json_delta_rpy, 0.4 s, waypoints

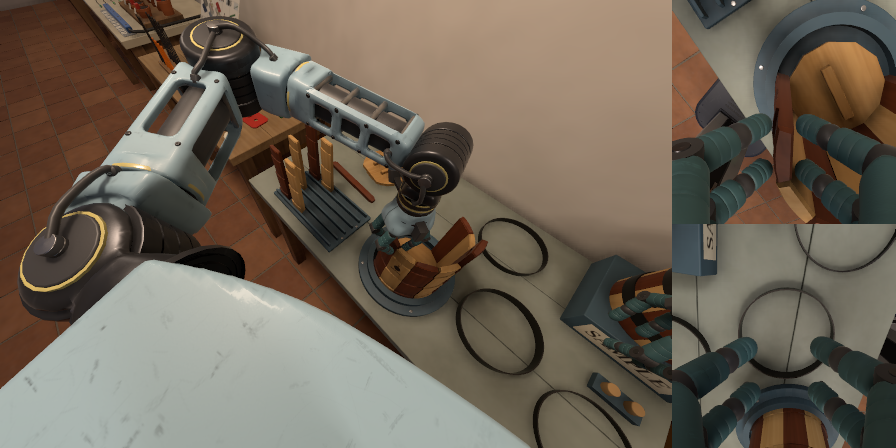R 370 -339 241, 0 0 -100, -99 13 0, 35, tips 19 -26 131, 19 26 131, -19 26 131, -19 -26 131. L 351 39 210, -1 1 -100, 69 -72 -1, 15, tips 19 16 129, 19 -16 129, -19 -16 130, -19 16 129. Base. Head 32 59. Camera 111 34 627, 43 27 -86, 52 -85 0

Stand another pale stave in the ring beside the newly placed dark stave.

{"right": {"position": {"x": -0.1, "y": 0.6, "z": 0.3}, "rotation": {"roll": -0.1, "pitch": 0.3, "yaw": -0.4}, "thumb": {"thumb_x": 0.0, "thumb_y": -0.2, "thumb_z": 0.0}, "index": {"index_x": 0.0, "index_y": 0.4, "index_z": 0.1}, "middle": {"middle_x": 0.0, "middle_y": 0.4, "middle_z": 0.1}, "ring": {"ring_x": 0.0, "ring_y": -0.4, "ring_z": 0.1}}, "left": {"position": {"x": 4.7, "y": 6.9, "z": 32.0}, "rotation": {"roll": -0.2, "pitch": -0.3, "yaw": 0.2}, "grip": 0.22, "thumb": {"thumb_x": 0.0, "thumb_y": 5.0, "thumb_z": 2.0}, "index": {"index_x": 0.0, "index_y": -4.0, "index_z": 2.0}, "middle": {"middle_x": 0.0, "middle_y": -4.0, "middle_z": 2.0}, "ring": {"ring_x": 0.0, "ring_y": 4.0, "ring_z": 0.9}}, "base": {"forward": 0.0, "left": 0.1, "turn_left": 0.0}}
